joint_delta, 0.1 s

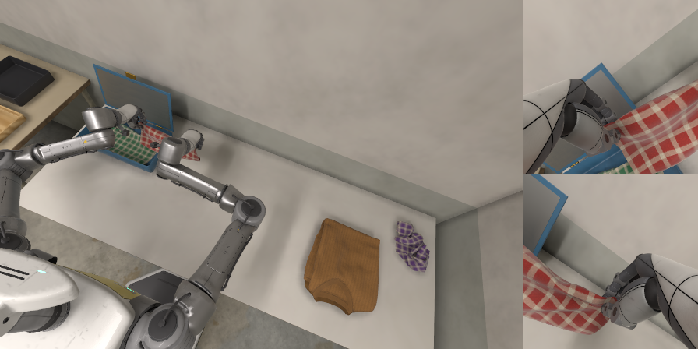R joints 75 26 -70 101 31 -90 87, 700 47 1054, 17 0 -98, 98 -1 17, 0, tips 18 47 132, 25 61 135, 6 60 134, -11 57 131. L joints 44 59 -38 115 37 -75 55, 704 300 1054, 17 0 -98, -98 1 -17, 0, tips 18 -46 132, 25 -62 136, 7 -62 135, -11 -56 131. Torso joints 756. Base. Camera 188 -330 1982, 48 5 -87, 35 -93 14

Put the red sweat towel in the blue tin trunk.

R501499500500500499500500t501516493i498487495m500496498r500500500 L499501501500501501500499t501484494i498514495m500507497r500500500 B509549500
